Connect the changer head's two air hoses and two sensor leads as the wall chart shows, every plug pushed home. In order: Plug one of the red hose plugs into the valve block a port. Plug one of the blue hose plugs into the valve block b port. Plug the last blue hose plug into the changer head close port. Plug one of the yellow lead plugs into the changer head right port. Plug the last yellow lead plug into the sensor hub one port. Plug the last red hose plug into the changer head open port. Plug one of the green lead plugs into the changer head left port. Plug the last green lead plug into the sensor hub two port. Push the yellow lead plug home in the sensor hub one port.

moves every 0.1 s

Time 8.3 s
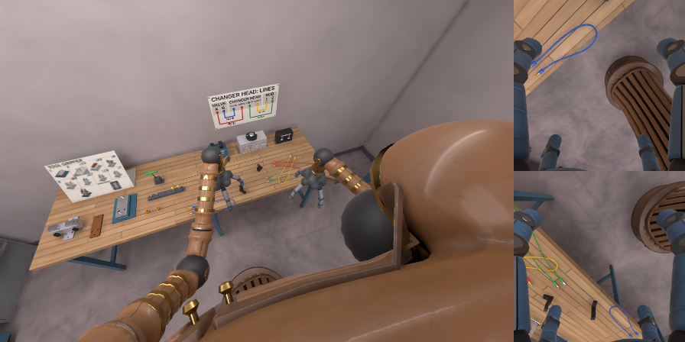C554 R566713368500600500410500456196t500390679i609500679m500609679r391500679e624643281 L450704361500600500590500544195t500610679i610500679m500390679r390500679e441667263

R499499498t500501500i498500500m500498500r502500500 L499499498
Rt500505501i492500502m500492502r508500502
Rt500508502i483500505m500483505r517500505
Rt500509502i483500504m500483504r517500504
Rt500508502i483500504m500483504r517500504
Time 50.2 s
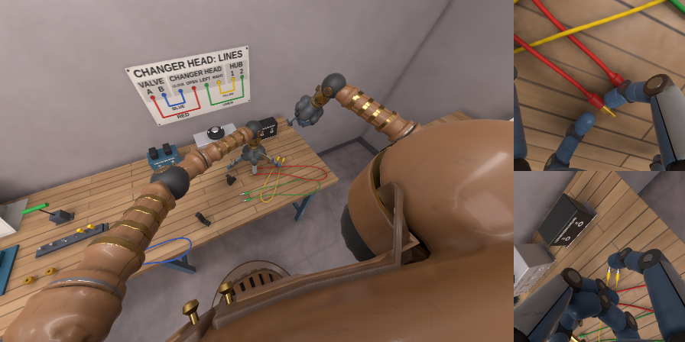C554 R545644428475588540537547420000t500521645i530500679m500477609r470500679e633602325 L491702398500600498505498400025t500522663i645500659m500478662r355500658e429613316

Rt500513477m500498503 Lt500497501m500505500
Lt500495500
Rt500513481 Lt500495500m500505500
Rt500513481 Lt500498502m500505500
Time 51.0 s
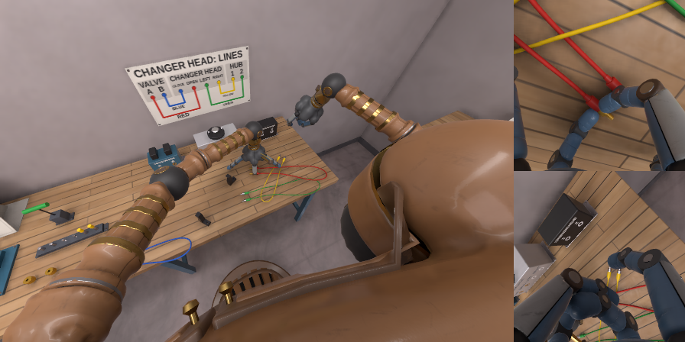C554 R546644428475588540537547420000t500521645i530500679m500477609r470500679e633602325 L491702397500600498505498400008t500513662i644500659m500485664r355500658e428613316

Rt500513478 Lt500485488i494500505m500525478r507500506
Rt500513477m500498503 Lt500484487i491500507m500527476r510500508
Li489500508r508500507
Rt500513481 Li490500508r508500506
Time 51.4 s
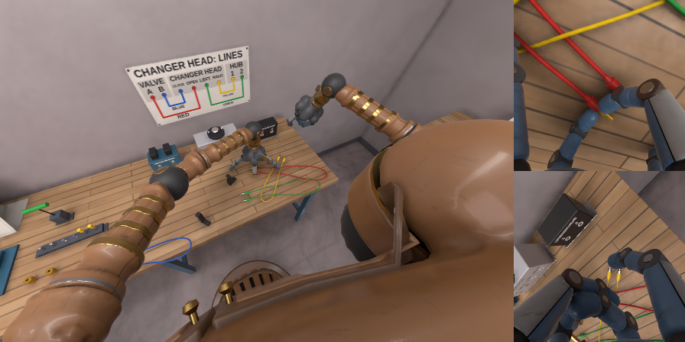C554 R545644428475588540537547420000t500521642i530500679m500477609r470500679e633602325 L491702397501600498505498400008t500512661i637500665m500485664r364500666e428613316

Rt500513481 Li492500506r507500505
Lt500485488i493500505m500528475
Rt500513480
hold
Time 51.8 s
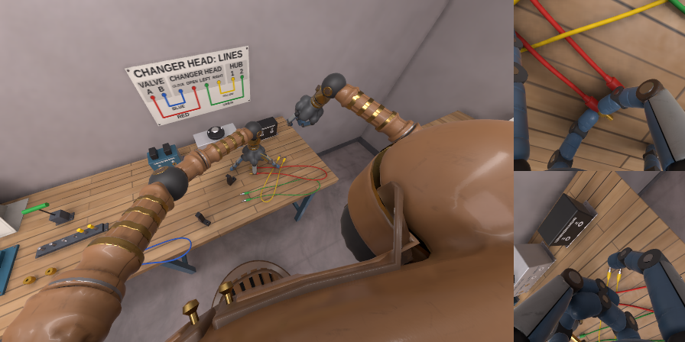C554 R545644428475588540537547420000t500521645i530500679m500477609r470500679e633602325 L491702397501600499505499400007t500511660i636501666m500484665r369500670e428614316

Rt500513479
Rt500513478
Rt500513477m500498503
L499507498
Rt500513481m500497502 L499504499
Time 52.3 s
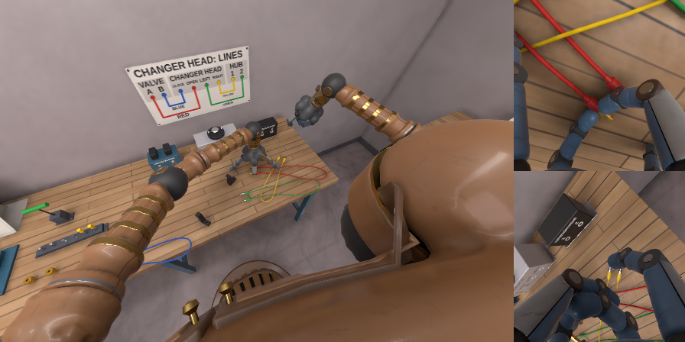C554 R545644428475588540537547420000t500521642i530500679m500478609r470500679e633602325 L491702397501600499505499400007t500511660i636501666m500484665r369501670e428614316

L499502502
L499501507
L498501510
L498501510
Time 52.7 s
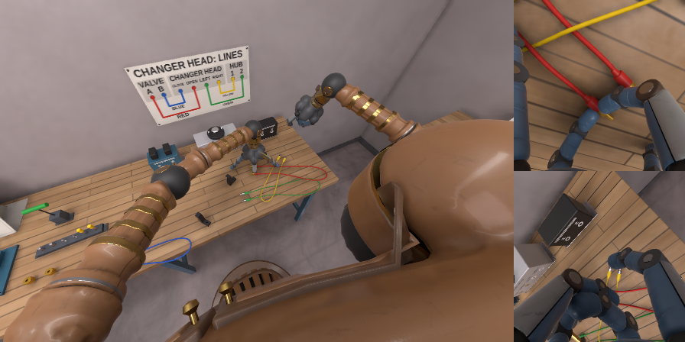C554 R545644428475588540537547420000t500521645i530500679m500477609r470500679e633602325 L491702400501600500505500400007t500512661i635503666m500485665r370501671e430612317

Rt500513479 L499501507
Rt500513478 L499501505
Rt500513477 L498501503
hold
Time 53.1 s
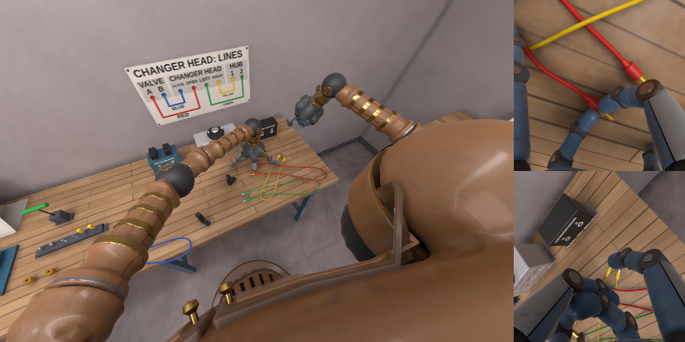C554 R545644428475588540537547420000t500521643i530500679m500478609r470500679e633602325 L491702403501600500505500400007t500512661i634503667m500485665r371501671e433611317

Rt500513481
hold
hold
hold
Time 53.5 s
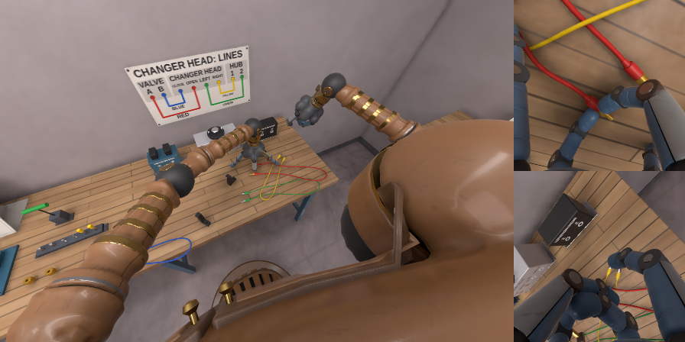C554 R545644428475588540537547420000t500521644i530500679m500477609r470500679e633602325 L491702403501600500505500400007t500512661i634503667m500485665r371501671e433611317

hold
Rt500513479
Rt500513478
Rt500513477
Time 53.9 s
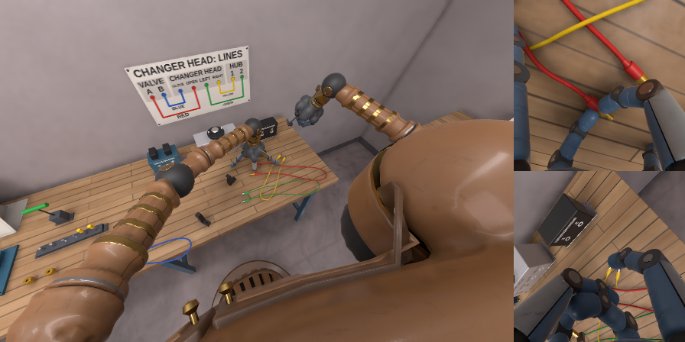C554 R545644428475588540537547420000t500521645i530500679m500477608r470500679e633602325 L491702403501600500505500400007t500512661i634503667m500485665r371501671e433611317

hold
Rt500513481
hold
Li498497502
Lt500490491i502497499m500521481r495499497
Lt500501498i508497493m500506492r490499493
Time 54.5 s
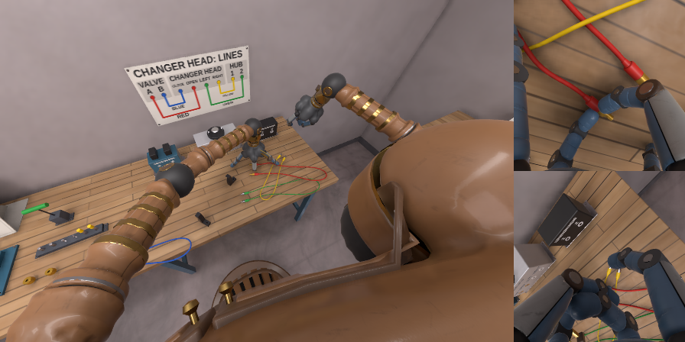C554 R545644428475588540537547420000t500521645i530500679m500477609r470500679e633602325 L491702403501600500505500400007t500512661i636502666m500485665r370501671e433611317

Rt500513479 Lt500509501i509498493m500495498r483499486
Rt500513478 Lt500509501i510498492m500492499r489500491
Rt500513477 Lt500508502i509499492m500491502r492500493
Lt500503501i507499493m500496501
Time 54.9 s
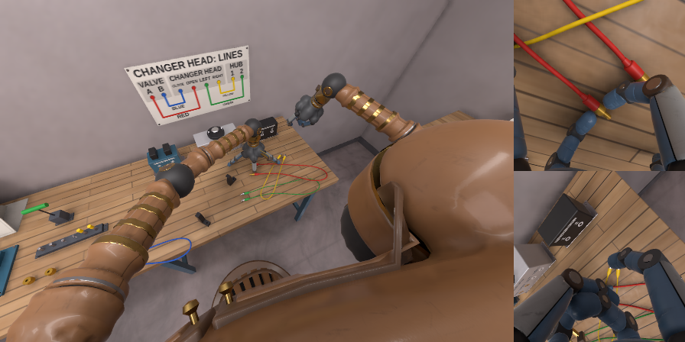C554 R545644428475588540537547420000t500521643i530500679m500477609r470500679e633602324 L491702403501600500505500400023t500522663i645500659m500479662r356500659e433611317

Rt500513481 Li503500497
Lt500499500i499500500
L499501499
L499504499i499500501
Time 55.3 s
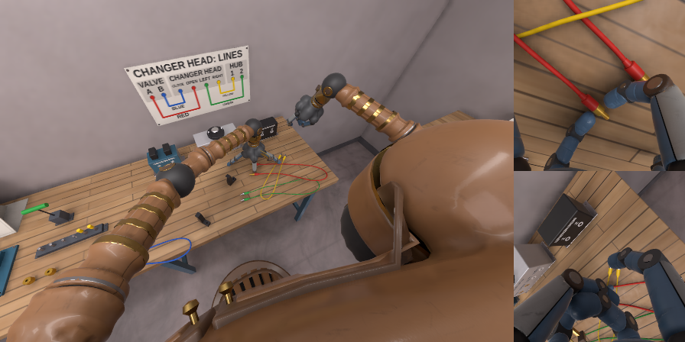C554 R545644428475588540537547420000t500521644i530500679m500477609r470500679e633602324 L491703403500600500505500400024t500522663i646500657m500478662r354500658e434611317

L500504499
Rt500513479 L500503499
Rt500513478 Li499500502
Rt500513477
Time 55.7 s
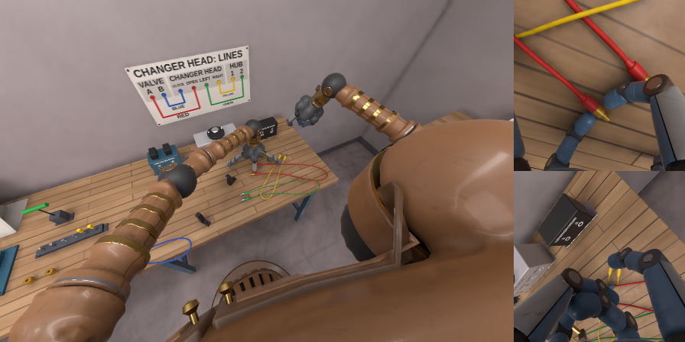C554 R545644428475588540537547420000t500521645i530500679m500477608r470500679e633602325 L491704404501600500505500400024t500521662i647500656m500478662r354500657e435611317

Li498500502
Rt500513481 Lt500501501m500500501
hold
hold
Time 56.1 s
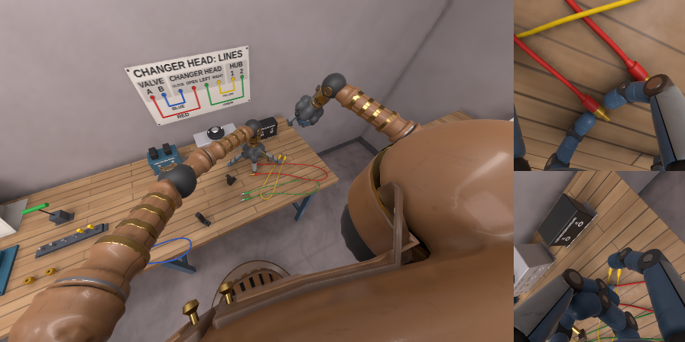C554 R545644428475588540537547420000t500521644i530500679m500477609r470500679e633602325 L491704404501600500505500400023t500521662i647500657m500478663r354500657e435611317

Li498499502
Lt500498501m500503501
Rt500513479 Lt500496500i499500501m500505500
Rt500513478 Lt500495500
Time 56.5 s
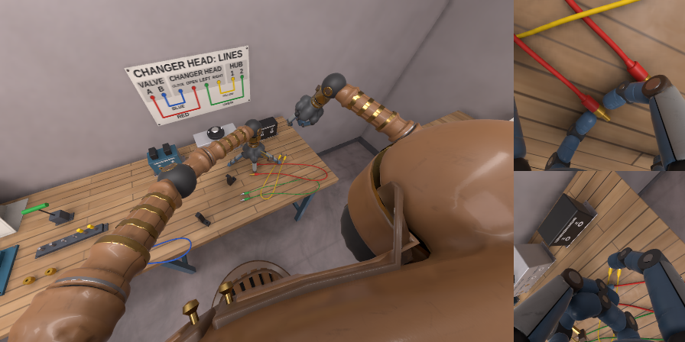C554 R545644428475588540537547420000t500521646i530500679m500477608r470500679e633602325 L491704404501600500505500400019t500519663i646500657m500481663r354500657e435611317

Rt500513477 Lt500495500m500505500
Lt500496500m500505500
Rt500513481 Lt500500501m501500500
L499500497t500493496i497500503m500510493r503500503
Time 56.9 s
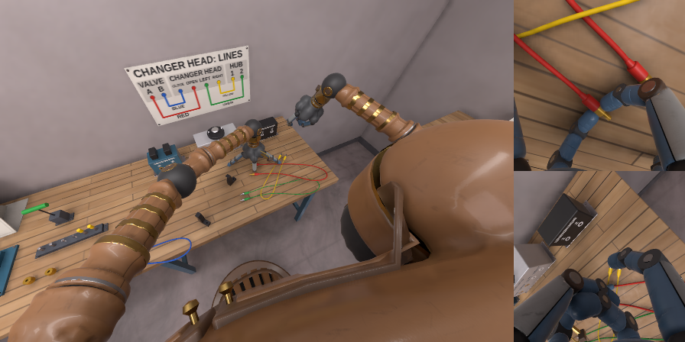C554 R545644428475588540537547420000t500522643i530500679m500477608r470500679e633602325 L491704404501600501505501400011t500515663i646500657m500484663r354500657e435611317

L499490497t500487490i494500506m500520484r507500506
L499476498t500483486i492500507m500526478r507500506
L499461499i492500507r508500506e494483507
Rt500513479 L499452498i492500506m500524480r508500506e491479508
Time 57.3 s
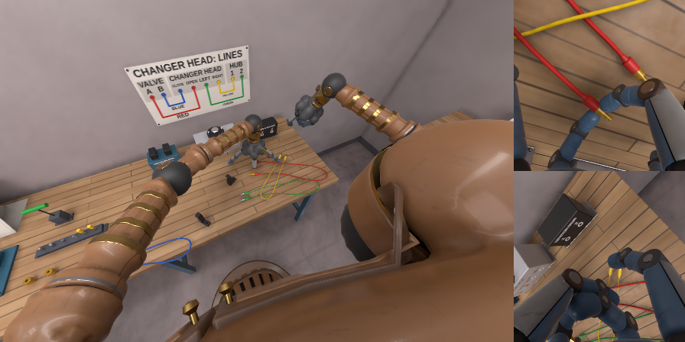C554 R545644428475588540537547420000t500521645i530500679m500477608r470500679e633602324 L491694403500600501505501400007t500514662i639500663m500487661r361500664e430608318

Rt500513478 L498449498501502500500i491500506r508500506e489479508
Rt500513477 L498450497502504500500i493500505r508500505
L496458496505508500500r508500505
Rt500513481 L494469496507513500500r507500504
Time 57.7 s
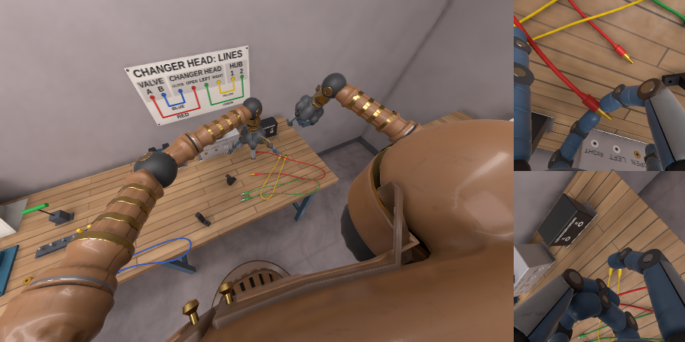C554 R545644428475588540537547420000t500522643i530500679m500477608r470500679e633602324 L490674403500600506498506400007t500514662i627500673m499487661r372500671e420601320

L493482495508515499500r508500504
L493492495509514498500
L493497495509514498500r506500503e474505492
L493498495509515498500r506500503e474505491
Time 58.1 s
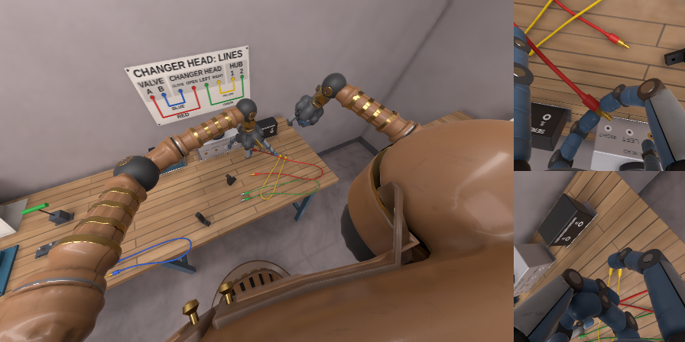C554 R546644428475588540537547420000t500522645i530500679m500477608r470500679e633602324 L487669402505598519476520405007t500514662i627500672m499487661r380500675e408603316

Rt500513479 L493498495509515497500e474508489
Rt500513478 L493498494509514496500e474510487
Rt500513477 L492498495509514495500e474511486
L492499495508514495500
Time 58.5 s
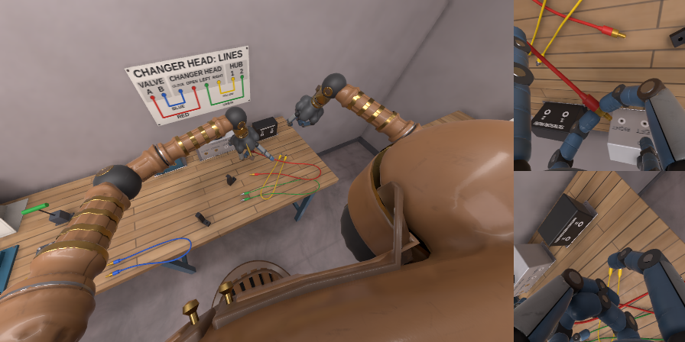C554 R546644428475588540537547420000t500522643i530500679m500477608r470500679e633602324 L485668401516594531457535417007t500514662i627500672m499487661r384500677e395607310

Rt500513482 L493499495508515495500
R498499498500500501500t500512482 L493498495508515494500
R490501490500500504500 L493498494508514493500
R481502481499500508500t500513481 L493498495507514493500
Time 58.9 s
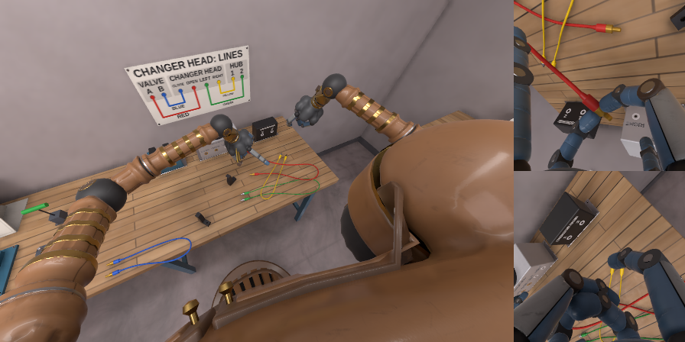C554 R544644426473588540535548420000t500522644i530500679m500477608r470500679e633604323 L483667399531588537443548433007t500514662i627500672m499487661r384500677e384613302

R472504472498501513500t500513480 L493498495507515493500e482510483
R467505467498502516500t500513479 L493498495507515492500e484509484
R463506465498501517500t500513478 L492499495506514492500
R462507464497501517500t500513477 L493499496505514492500
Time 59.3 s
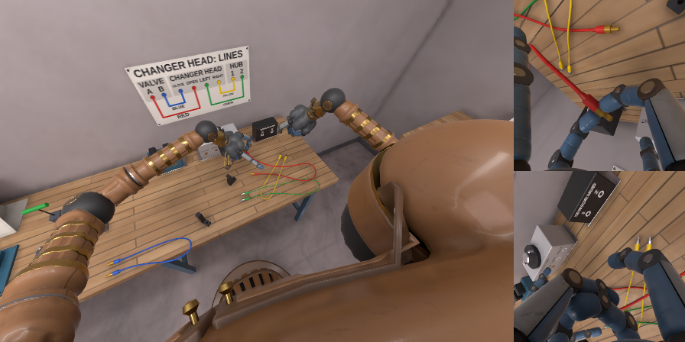C554 R529647413454580538522552417000t500521645i530500679m500477608r470500679e631618314 L480667397548579537436561453007t500514662i627500672m499487661r384500677e376618294

R462507464497502517500 L493498497505513492500
R462507465497502518500t500513482 L494498497504511493500
R462507464497502518500t500512482 L496498496503508495500
R463507464497503517500 L497499497502506496500
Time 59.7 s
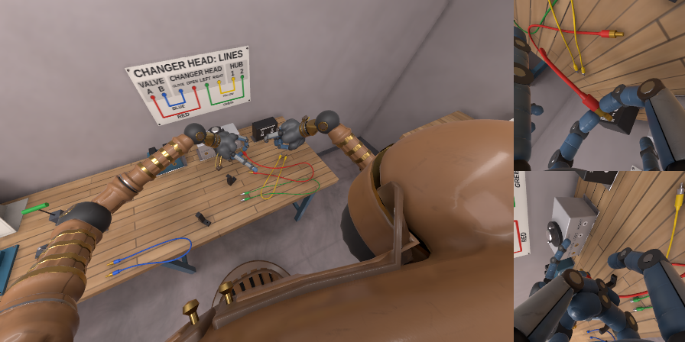C554 R512650398436567537505552415000t500522644i530500679m500477608r470500679e624638300 L479666396562572532436570468007t500514662i627500672m499487661r384500677e374622290

R467506468497503515500
R471504473498502512500t500513480e498509480
R477504479498502510500t500513479e519482495
R484503484498501507500t500513478e523476503
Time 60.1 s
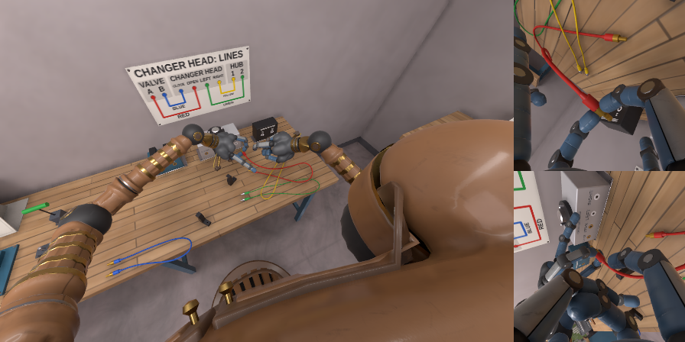C554 R498652386426555538491548413000t500521645i530500679m500477608r470500679e623643290 L479666397564570531436571470007t500514662i627500672m499487661r384500677e374623289

R492502490499500504500t500513477m500498503e513485504
R498500496
Rt500512482
Rt500512482
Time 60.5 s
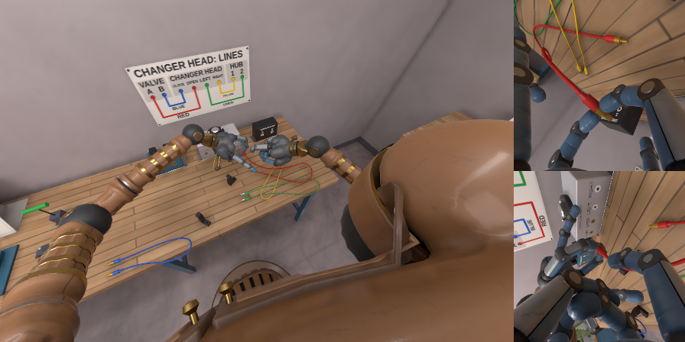C554 R496652384424552538489547413000t500522643i530500679m500477608r470500679e626639290 L478666397564570531436571470007t500514662i627500672m499487661r384500677e374623289

hold
hold
Rt500513480
Rt500513479
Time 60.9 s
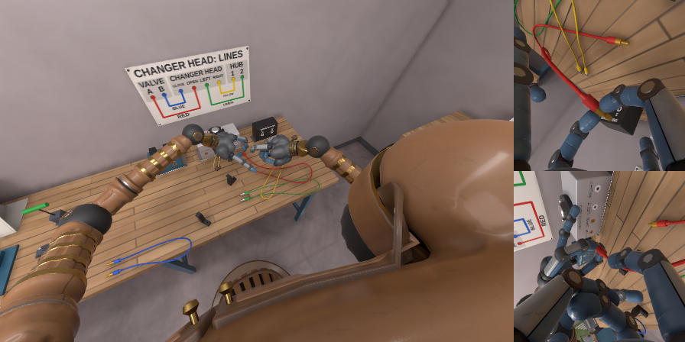C554 R496652384424553538489547412000t500522644i530500679m500477608r470500679e626639290 L478666397564570531436571470007t500514662i627500672m499487661r384500677e374623289

Rt500513478
Rt500513477m500498503
hold
Rt500512482
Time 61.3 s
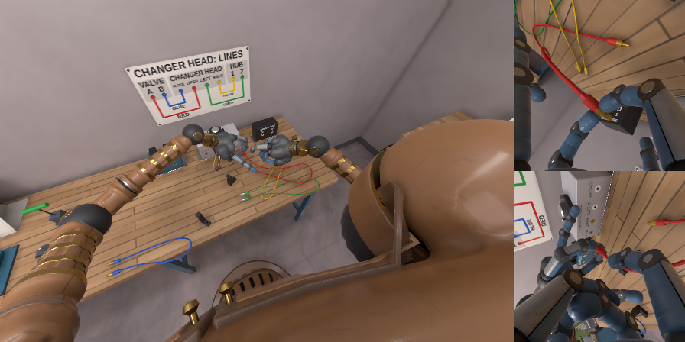C554 R496652384424553538489547412000t500522642i530500679m500478608r470500679e626639290 L478666397564570531436571470007t500514662i627500672m499487661r384500677e374623289

Rt500512482
hold
hold
hold
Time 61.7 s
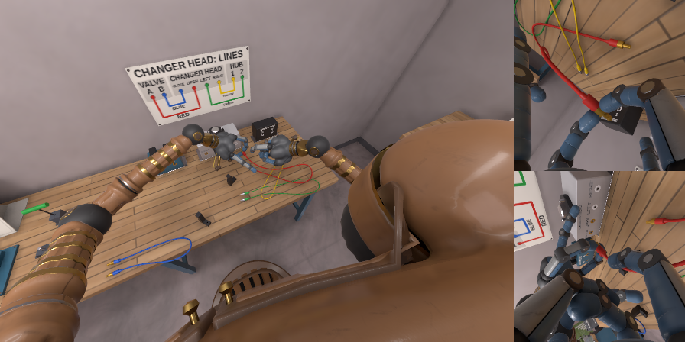C554 R496652384424553538489547412000t500522644i530500679m500477608r470500679e626639290 L478666397564570531436571470007t500514662i627500672m499487661r384500677e374623289

Rt500512479
Rt500513478
Rm500498503
Rt500513478
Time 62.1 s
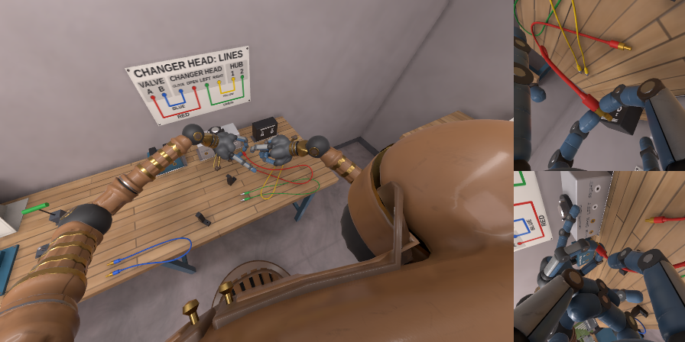C554 R496652384424553538489547412000t500522642i530500679m500478607r470500679e626639290 L478666397564570531436571470007t500514662i627500672m499487661r384500677e374623289

Rt500512482
Rt500512482 Lm502523481
hold
hold
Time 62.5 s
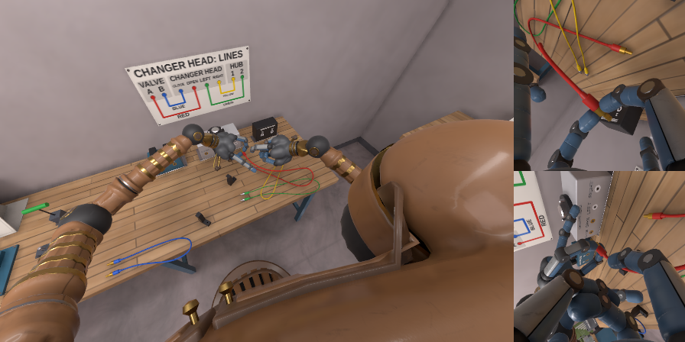C554 R496652384424553538489547412000t500522643i530500679m500478607r470500679e626639290 L478666397564570531436571470007t500514662i627500672m500487661r384500677e374623289

Rt500512480
hold
Rt500512478
Rm500498503
hold
R496502500501500500500e501497506
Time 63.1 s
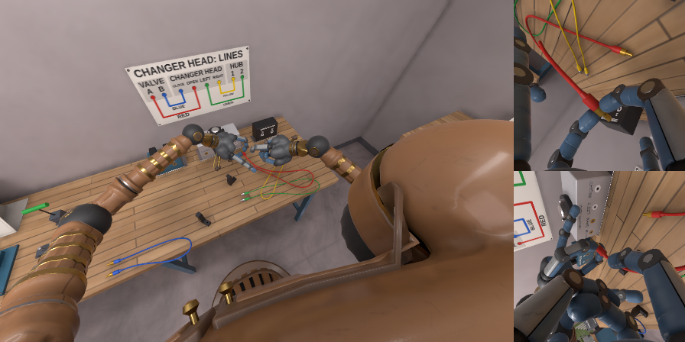C554 R496652384424553538489547412000t500522641i530500679m500478607r470500679e626639290 L478666397564570531436571470007t500514662i627500672m500487661r384500677e374623289

R490509502503499501500e503492512
R484515505504497502500e505488519
R480518508505497502500t500512481e504484526
R479518508504498502500t500512480e501485529
